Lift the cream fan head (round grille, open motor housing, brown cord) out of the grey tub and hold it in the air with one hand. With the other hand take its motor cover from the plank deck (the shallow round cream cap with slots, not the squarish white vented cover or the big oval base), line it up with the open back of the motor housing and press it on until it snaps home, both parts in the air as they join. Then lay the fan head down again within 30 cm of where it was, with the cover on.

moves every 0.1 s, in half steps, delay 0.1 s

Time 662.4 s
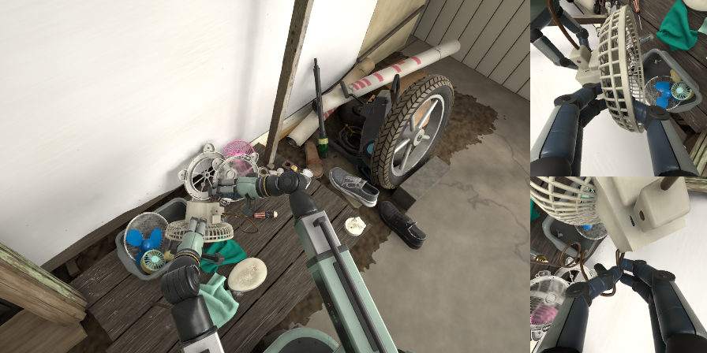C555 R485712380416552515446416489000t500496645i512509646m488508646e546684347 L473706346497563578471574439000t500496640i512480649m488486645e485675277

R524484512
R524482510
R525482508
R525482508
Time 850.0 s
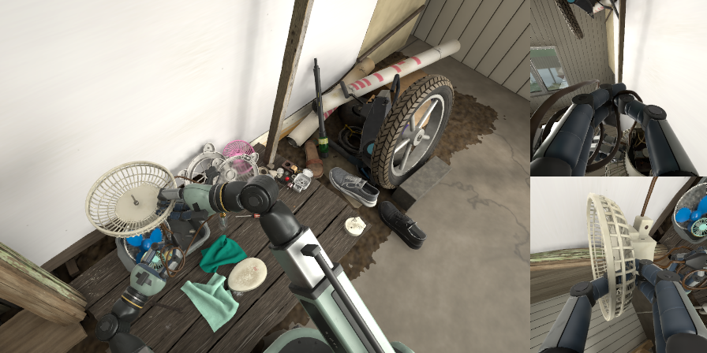C555 R458663341412546513546589495000t500506639i512519650m488517649e526648318 L459711340548484586413495548000t500496642i512502645m488503644e448717270

hold
Ri500467484m500468484
hold
Rt500524478
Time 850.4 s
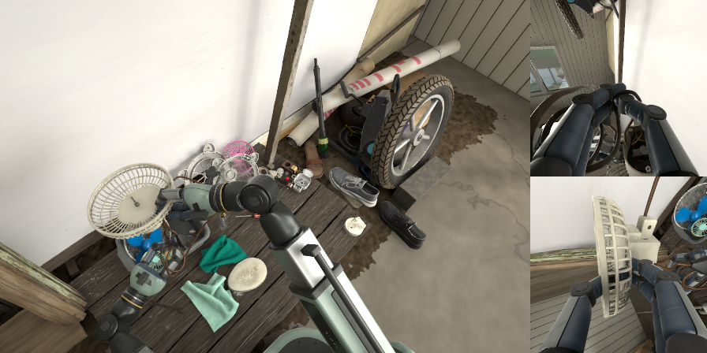C555 R458663341412546513546589495000t500507638i512519650m488518649e526648318 L459711340548484586413495548000t500496642i512502645m488503644e448717270

hold
hold
hold
L500504500
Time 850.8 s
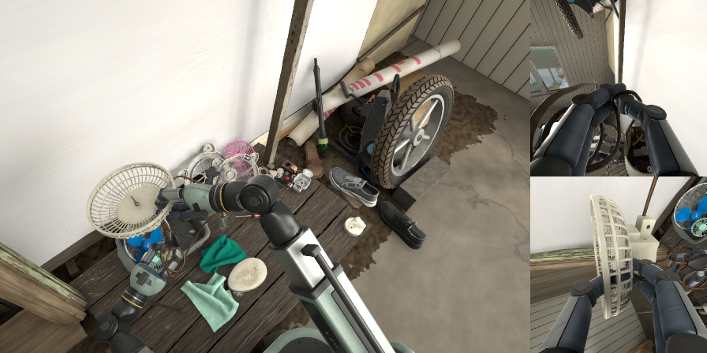C555 R458663341412546513546589495000t500506639i512519649m488517649e526648318 L459711340548484586413495548000t500496642i512502645m488503644e448717270

L502512499
L502518499
L502520499
L502522500
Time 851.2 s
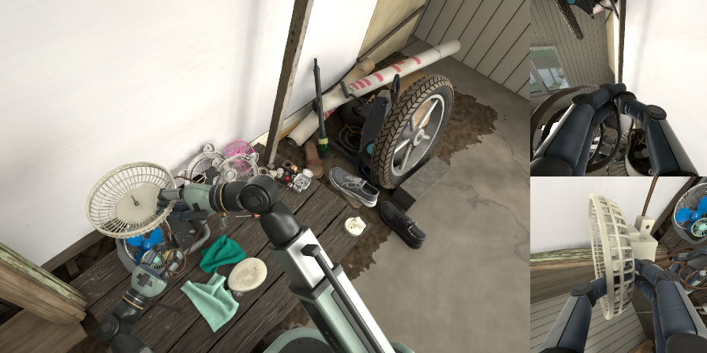C555 R458663341412546513546589495000t500508638i512519650m488518649e526648318 L460714340548484586412495548000t500496642i512502645m488503644e448719270

Rt500521480i500465483m500466483 L502522500
R500494500 L502522500
L502520500
hold
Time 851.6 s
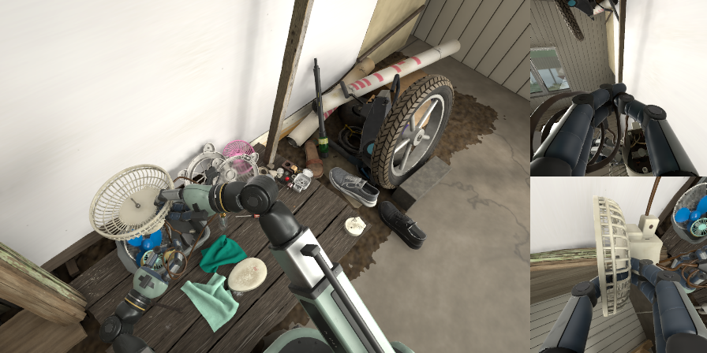C555 R458664341412546513546589495000t500506639i512519650m488518649e526648318 L460717340548483586413494548000t500496642i512502645m488503644e448722270

Rt500519486i500463480m500463480
hold
hold
hold
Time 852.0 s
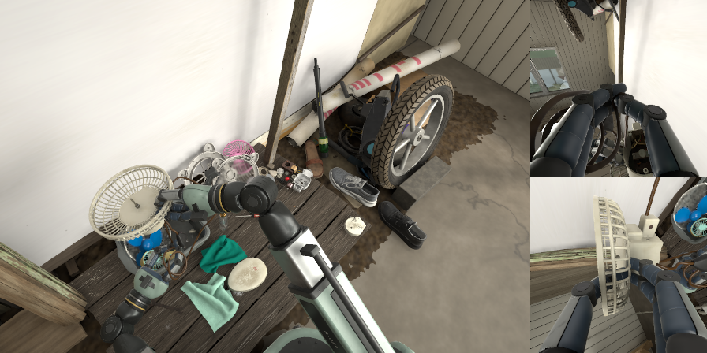C555 R458664341412546513546589495000t500506640i512519650m488518649e526649318 L460717340548483586413494548000t500496642i512502645m488503644e448722270

hold
hold
hold
hold
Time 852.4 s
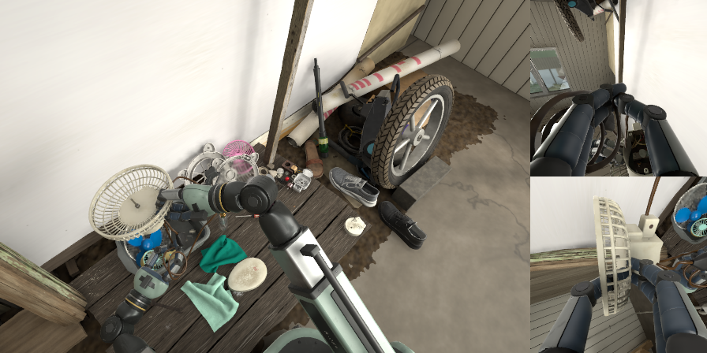C555 R458664341412546513546589495000t500507640i512520650m488519649e526648318 L460717340548483586413494548000t500496642i512502645m488503644e448722270

hold
hold
hold
hold
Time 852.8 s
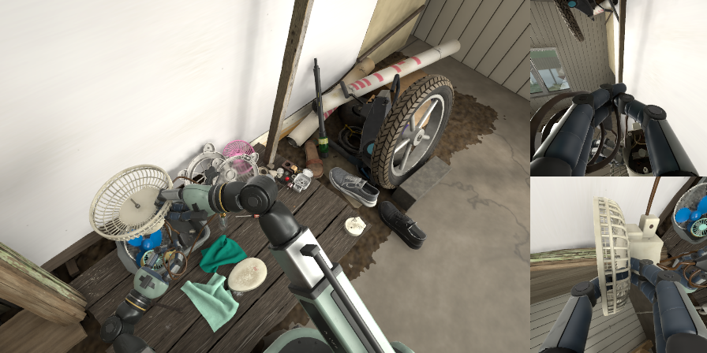C555 R458664341412546513546589495000t500506640i512519649m488518649e526648318 L460717340548483586413494548000t500496642i512502645m488503644e448722270

hold
hold
hold
hold
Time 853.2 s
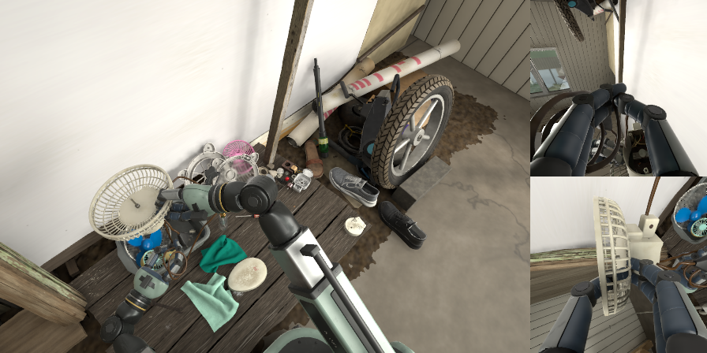C555 R458664341412546513546589495000t500506640i512520650m488519649e526648318 L460717340548483586413494548000t500496642i512502645m488503644e448722270

hold
hold
hold
hold
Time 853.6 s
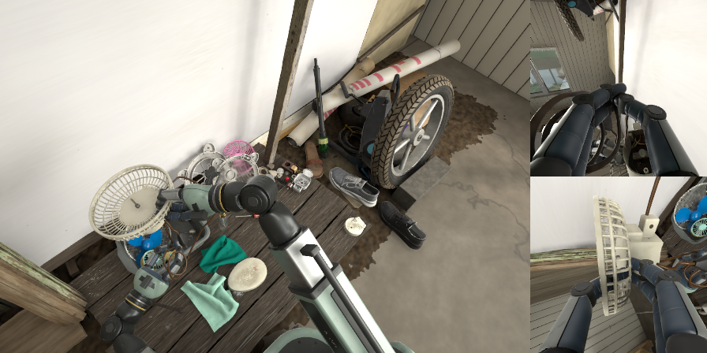C555 R458664341412546513546589495000t500506640i512519649m488518649e526648318 L460717340548483586413494548000t500496642i512502645m488503644e448722270

hold
L500512498
L500518498
L502522499
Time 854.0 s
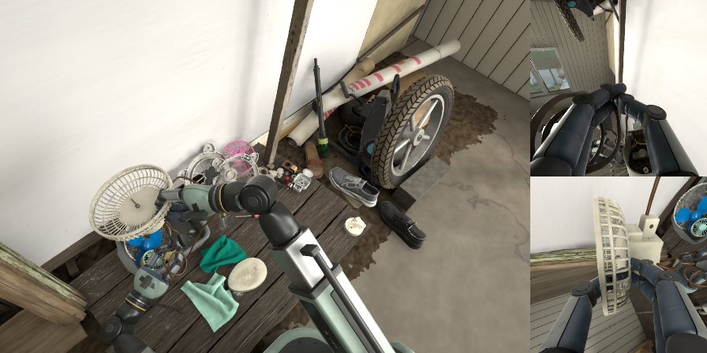C555 R458664341412546513546589495000t500506640i512520649m488519649e526649318 L460718340548483586413494548000t500496642i512503645m488503644e448723270

L502522500
L502520500
hold
hold
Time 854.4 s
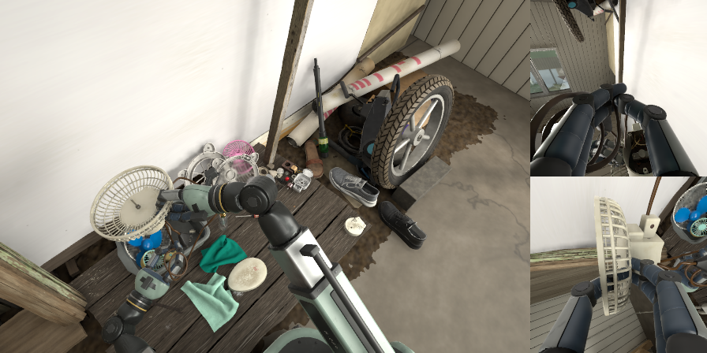C555 R458664341412546513546589495000t500507640i512520650m488519649e526649318 L460720340548483586413494548000t500496642i512503645m488503644e448724270

hold
hold
hold
hold
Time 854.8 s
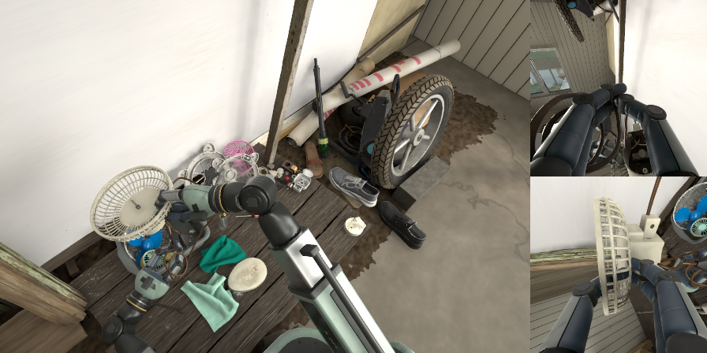C555 R458664341412546513546589495000t500507640i512520650m488520649e526649318 L460720340548483586413494548000t500496642i512503645m488503644e448724270

hold
L500516498
L502522499
L502528499
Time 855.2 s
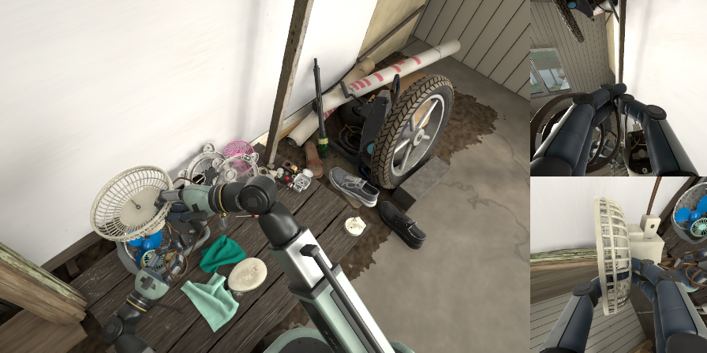C555 R458664341412546513546589495000t500507640i512521650m488520649e526649318 L460720340548483586413494548000t500496642i512503645m488503644e448725270

L502528499
L502526500
hold
hold
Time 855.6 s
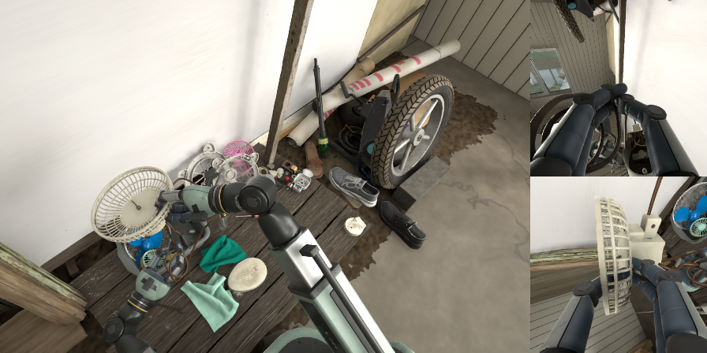C555 R458665341412547513546588495000t500508640i512522650m488521650e526649318 L460722340548483586413493548000t500496642i512504644m488502644e448726271

hold
L500522498
L500526498
L502528499
L502530499i500522485
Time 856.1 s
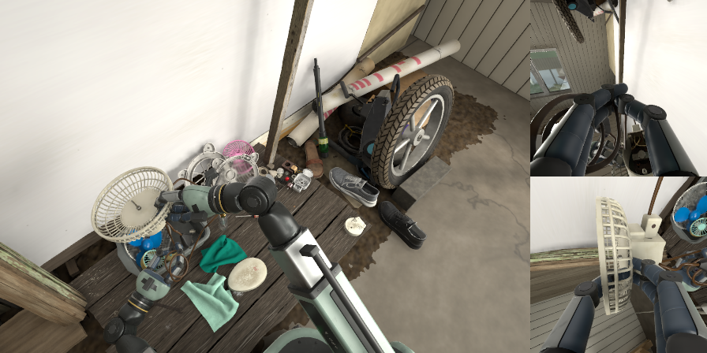C555 R458665341412547513546588495000t500508639i512522650m488521650e526649318 L460722340548483586413493548000t500496642i512505644m488502644e448727270

Rt500516486i500459480
hold
hold
L500514500
